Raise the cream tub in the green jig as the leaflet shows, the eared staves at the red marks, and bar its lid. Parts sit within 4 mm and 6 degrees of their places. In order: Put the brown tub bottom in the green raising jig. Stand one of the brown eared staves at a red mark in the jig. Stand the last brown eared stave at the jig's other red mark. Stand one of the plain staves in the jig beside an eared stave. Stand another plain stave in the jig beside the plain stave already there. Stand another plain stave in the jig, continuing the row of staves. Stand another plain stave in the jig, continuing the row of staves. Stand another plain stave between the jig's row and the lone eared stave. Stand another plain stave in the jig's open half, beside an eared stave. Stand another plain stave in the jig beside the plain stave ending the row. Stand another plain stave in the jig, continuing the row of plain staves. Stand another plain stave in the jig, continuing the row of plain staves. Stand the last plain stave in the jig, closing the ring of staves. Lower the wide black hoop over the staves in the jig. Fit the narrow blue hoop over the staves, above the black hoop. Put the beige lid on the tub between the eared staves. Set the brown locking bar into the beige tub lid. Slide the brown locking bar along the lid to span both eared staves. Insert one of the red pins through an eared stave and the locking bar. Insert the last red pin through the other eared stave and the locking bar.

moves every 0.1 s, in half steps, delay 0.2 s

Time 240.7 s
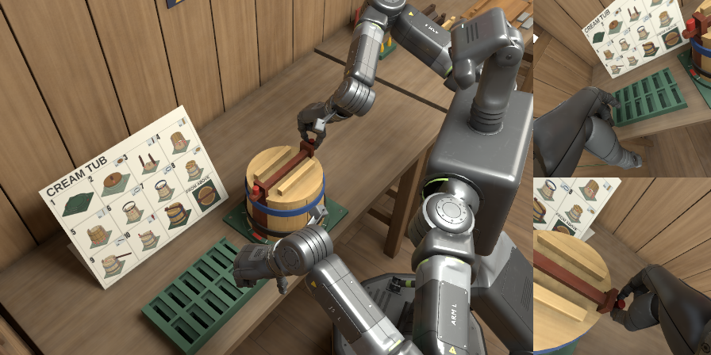C548 R519728492500600501426499568006t517532625i516561626m506545563r490543556l478542551e564667548 L486723388500600500589500454059t515504624i515403626m506456574r490460566l479461560e555697319

Rt499494500i499506500r500500503
Rt499496500m500499507r500499504l501498505
Rm500499504r500497505l501499503
Rm500498505r500498506l501499505
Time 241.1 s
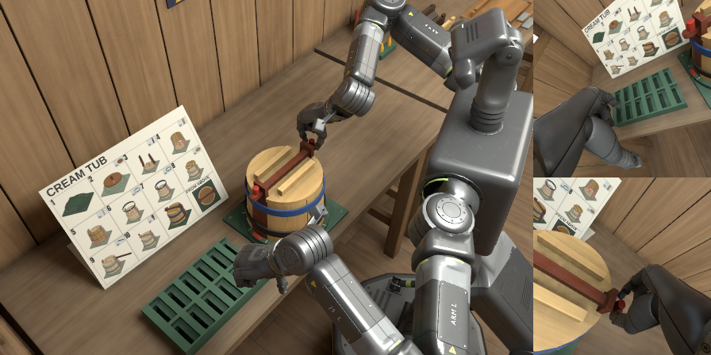C548 R519728492500600501426499568014t516526625i516567626m506545565r490543558l478541552e564667548 L486723388500600500589500454059t515504624i515403626m506456574r490460566l479461560e555697319

Rm500499504r500499505l500499504
R500494502t499500500l500499504
R500472502m500500502r500500502
R503450506m500501502e516470503
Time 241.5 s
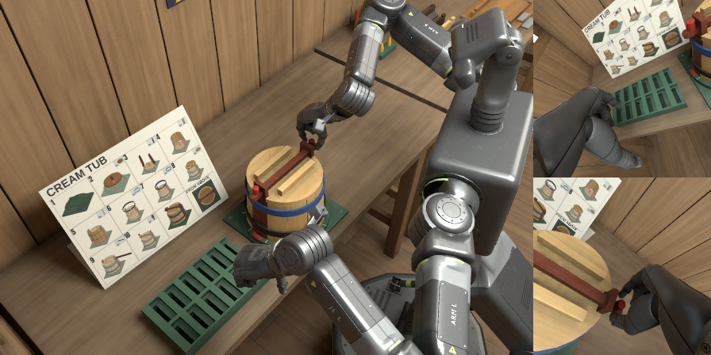C548 R519728492500600501426499568015t516526625i515568626m506542571r490540565l479539558e564667548 L486723388500600500589500454059t515504624i515403626m506456574r490460566l479461560e555697319

R507440528
R513448553
R519462581m500501501
R523474600
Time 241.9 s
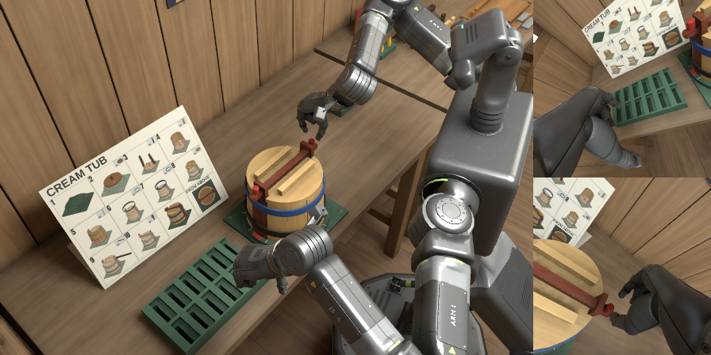C548 R519719494500600501426499568015t515526625i515568626m506543573r490540566l478539559e567663549 L486723388500600500589500454059t515504624i515403626m506456574r490460566l479461560e555697319

R526482612
R526484610e595514568
R523488596e585514554
R519488579e572510540
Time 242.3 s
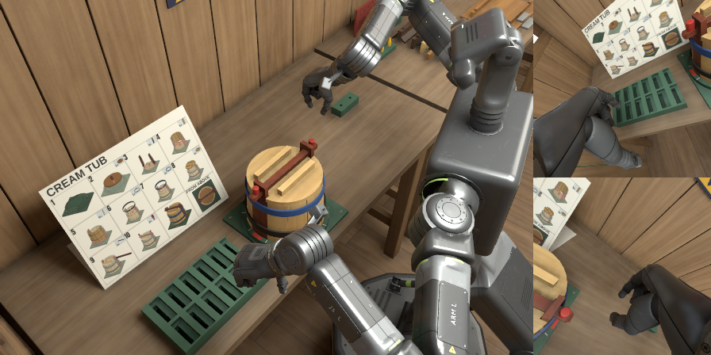C548 R524715513500600501426499568015t515526625i515568626m506544574r490540566l478539559e582664562 L486723389500600500589500454059t515504624i515403626m506456574r490460566l479461560e555697319

R510494547e542510524
R504496522
hold
R500500502500500500500
